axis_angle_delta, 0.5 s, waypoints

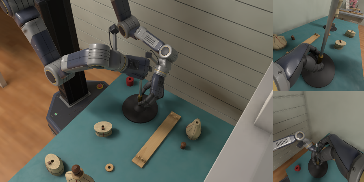R 512 21 269, -37 46 -81, 78 63 0, 2, tips 14 38 124, 24 55 126, 6 56 125, -10 40 63, -21 39 57. L 513 27 61, -33 -58 -75, -87 49 0, 21, tips 15 -28 125, 24 -64 125, 7 -64 125, -10 -43 56, -22 -41 51. Base. Camera 1035 -482 989, -47 44 -77, 67 74 1

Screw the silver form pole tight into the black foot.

right position: -0.2 0.0 -0.1; rotation: 0.00 0.00 -1.00 44.4; gripper: 0.0; thumb: 0.3 1.4 -0.5; index: -0.2 -0.8 -0.3; middle: 0.0 -0.9 -0.4; ring: 0.0 0.0 -0.4; little: 0.0 0.0 -0.3
left position: -0.2 0.1 0.0; rotation: 0.00 0.00 1.00 44.7; gripper: 2.2; thumb: 0.0 -0.1 0.0; index: 0.0 -0.1 0.0; middle: -0.1 -0.2 0.1; ring: 0.0 0.3 0.9; little: 0.1 0.2 0.6
base: 0.0 0.0 0.0
